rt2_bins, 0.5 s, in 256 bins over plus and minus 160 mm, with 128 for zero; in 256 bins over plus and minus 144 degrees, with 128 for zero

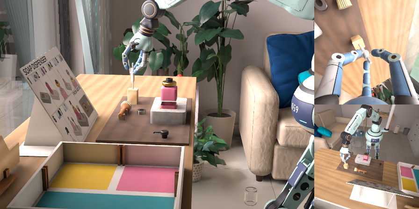R 585 -420 157, 29 -20 -94, 39 -87 31, 27, tips 0 -21 147, 19 11 147, -19 11 147. Base. Camera 874 1455 537, -19 -94 -27, -98 20 1

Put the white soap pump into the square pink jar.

0 128 128 128 128 128 128 255 128 136 128 122 125 128 133 125 128 128 128 128
